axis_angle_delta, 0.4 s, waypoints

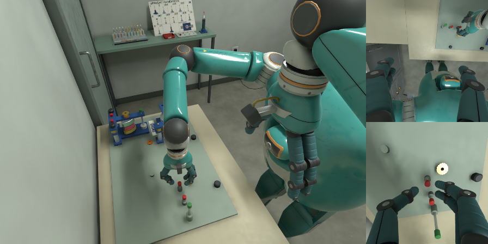R 469 -64 78, 0 0 -100, -99 16 0, 32, tips 0 -25 145, 12 24 147, -12 24 147. L 343 146 406, 0 0 -100, 0 -100 0, 126, tips 0 75 145, 12 -74 147, -12 -74 147. Base. Camera 565 336 707, -21 -72 -66, -95 30 -2

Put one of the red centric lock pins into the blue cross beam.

right position: -0.1 -0.1 -2.0; gripper: 2.2; thumb: 0.0 0.5 0.0; index: 0.0 -0.6 0.0; middle: 0.0 -0.4 0.0
left position: 0.0 0.0 0.0
